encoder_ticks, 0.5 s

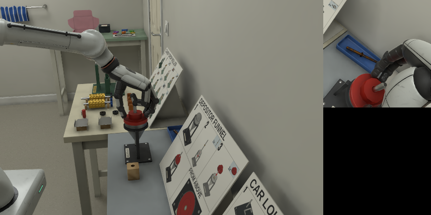R joints -26 -9 113 -26 48 9, 537 214 178, -2 -2 -100, 98 19 -2, 61, tips 22 25 177, 33 108 178, 9 107 178, -14 57 94, -31 55 85. Torso joints 384. Base. Camera 607 -901 675, 2 92 -40, 100 -3 -2
1755,1951,3338,1749,2592,2156,61,22,25,177,33,108,178,9,107,178,-14,57,94,-31,55,85,384,0,0,2048

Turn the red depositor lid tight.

1860,1970,3322,2129,2605,1531,61,21,25,177,33,108,178,9,108,178,-14,58,93,-31,56,84,384,0,0,2048
